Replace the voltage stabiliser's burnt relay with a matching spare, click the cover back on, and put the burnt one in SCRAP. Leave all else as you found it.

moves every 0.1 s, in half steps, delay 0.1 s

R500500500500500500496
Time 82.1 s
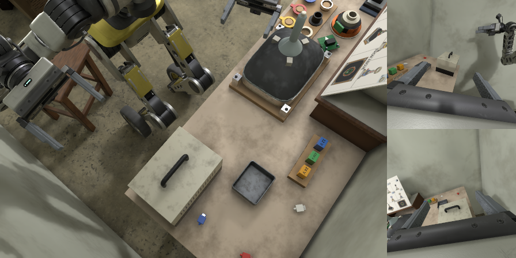C568 R440630307577529443438514423110e357672348 L525661386456507410410501544110e525709480

R500508500501498504500 L497498495504500497500
R500520498502494508493 L491498486509498492493
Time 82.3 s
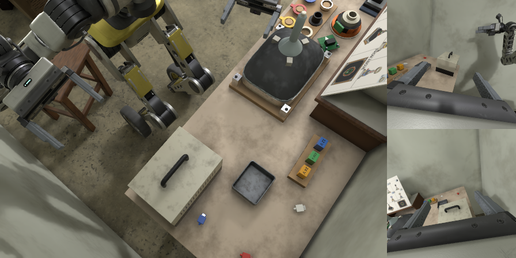C568 R440630307577529443438513423106e357672348 L525661386456507410410501544110e525709480

R499538496505490513500 L484494473513496485500
R499556494506486521493 L478492462518494478495
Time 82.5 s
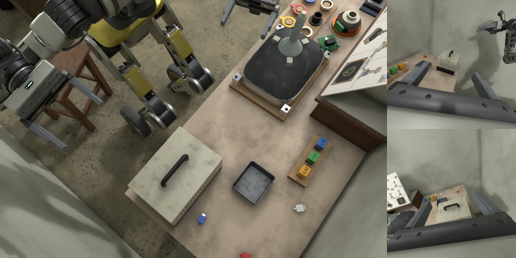C568 R440634307577534447440511421099e357673349 L523660383458515410410504543103e530707477

R499566494507484525500 L476492456523492475500
R499570494508482527492 L474490454523492475496
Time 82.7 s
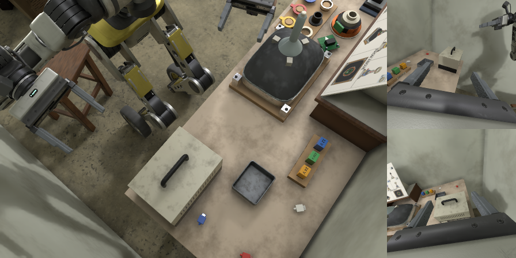C568 R440639306577541451443509418092e357673350 L521659380461523411409508542098e534705475

R497568495508482527500 L474490456523494475500
R497568495508482527492 L474490456523494475495
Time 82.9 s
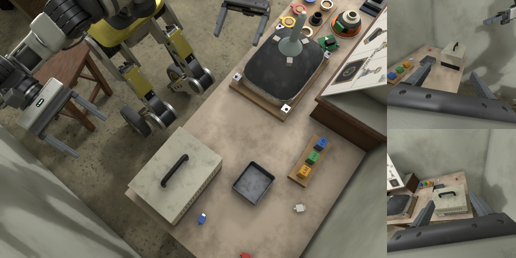C568 R440649306575552459449505414084e356674351 L517658374467537413410515540094e544696463

R497568495507484525500e491488506 L476492456525494474500
R495570495507482525493 L476492456525494474495
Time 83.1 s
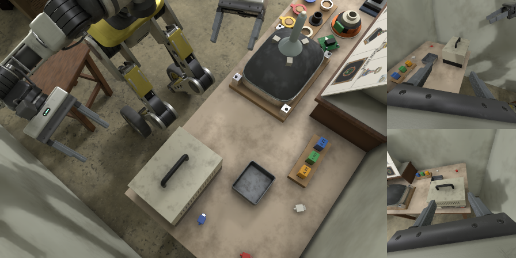C568 R440656305572560465454503411076e355673352 L514657369474548416410520539089e549689453

R495568495508482527500 L476494456523492475500
R495564495507484525497 L474496456523492475493
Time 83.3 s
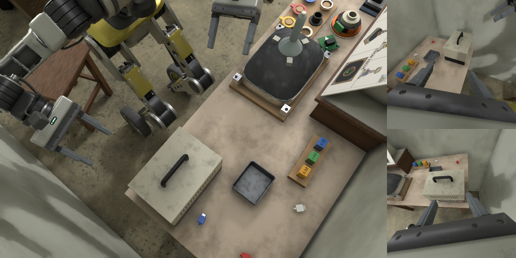C568 R439663305568568472461502408069e355671351 L512657364481557420411525539084e551682443

R495554495505486522500 L471496451523494475500
R497538496503490516500 L463496440521494475491e487422411
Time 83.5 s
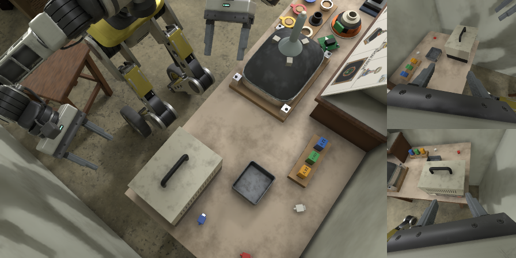C568 R439670304564574477466500406066e355670351 L509656359489565425413530539077e550674433

R498522498502494510500 L456502427520494477500e478418415
L453506420518496480491
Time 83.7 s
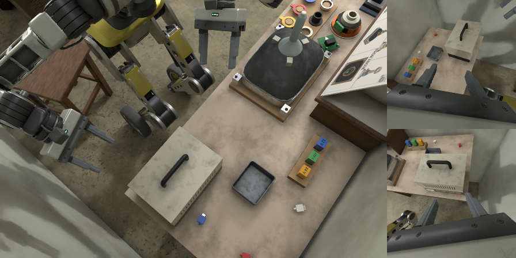C568 R438672304561577479468500405066e355668350 L504656351497572430415535539068e548665424

R500502500 L450510419518496480500e455424424
L448512419518496480496e444422426
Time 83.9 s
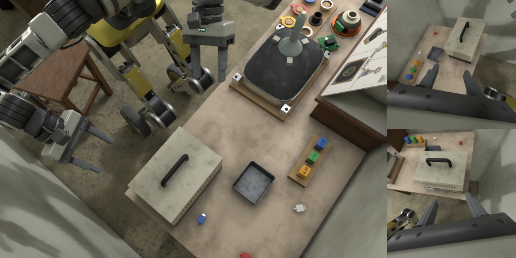C568 R438673304561577480468500405066e355668350 L499658342504576436417539541059e543656415

L457510429515496483500
L469508449510498490500e455460460
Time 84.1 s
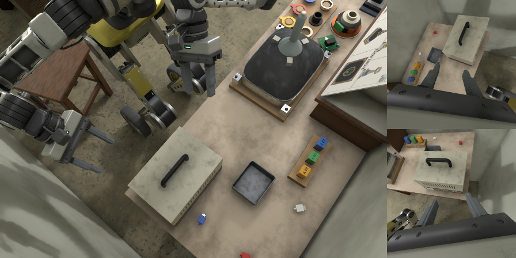C568 R438673304561577480468500405066e355669350 L495658336510579440419541541055e540652411

R500498500 L482506471505498495500e475474481
hold
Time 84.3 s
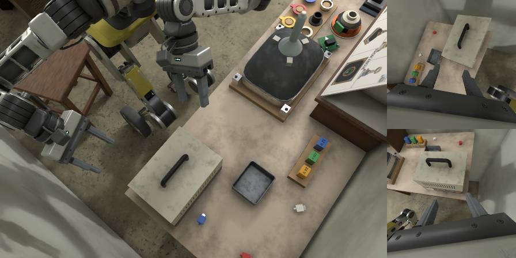C568 R438673304561577479468500405066e355668350 L492659331514581443420543542055e533646406

L497500496
hold
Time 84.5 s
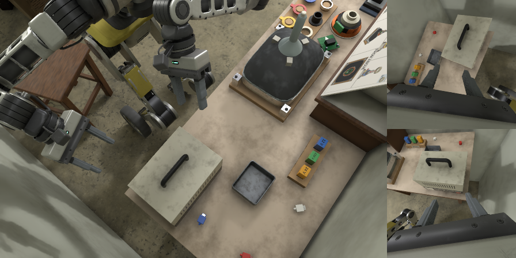C568 R438673304561577479468500405066e355669350 L492659331514581443420543542055e533646406

hold
B503500494
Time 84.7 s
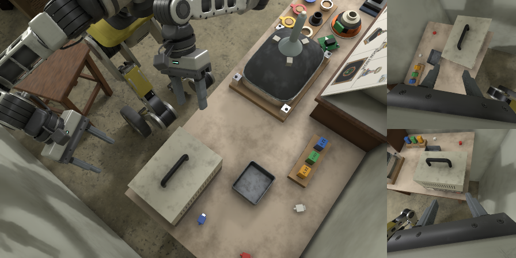C568 R438673304561577479468500405066e355669350 L492659331514581443420543542055e533646406

B509500480
R500500498 L500502498 B516499462
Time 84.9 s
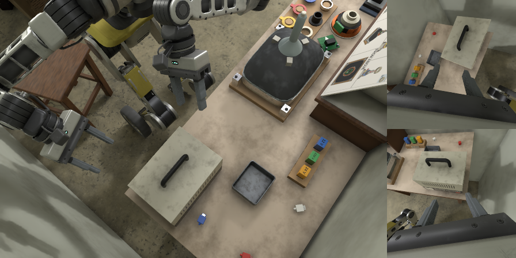C568 R437673304561577479467500406066e354669350 L491659330513581442421543543055e533646405

L498502498 B522499448
R498500498 B525499442
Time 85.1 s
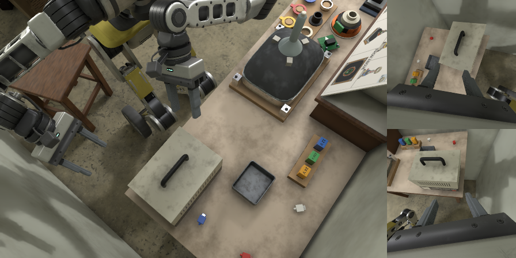C568 R431672301559577475461500408066e352669353 L487659324509581442423543548055e533646398

R498500500 B524499446
B519499458
